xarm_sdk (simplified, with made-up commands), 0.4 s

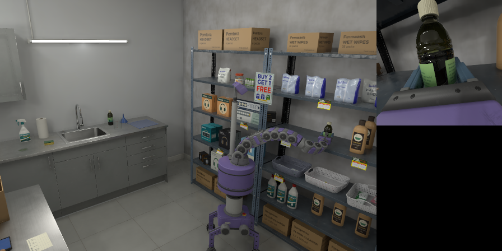R 769 -49 1242, 55 79 27, 82 -57 -1, 68. Base. Camera -312 -2328 2003, -6 95 -30, 100 6 0
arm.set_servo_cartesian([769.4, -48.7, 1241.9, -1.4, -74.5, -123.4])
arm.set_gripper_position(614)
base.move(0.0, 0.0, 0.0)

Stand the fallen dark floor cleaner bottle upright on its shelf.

arm.set_servo_cartesian([769.2, -49.1, 1243.3, -1.6, -74.4, -123.2])
arm.set_gripper_position(563)
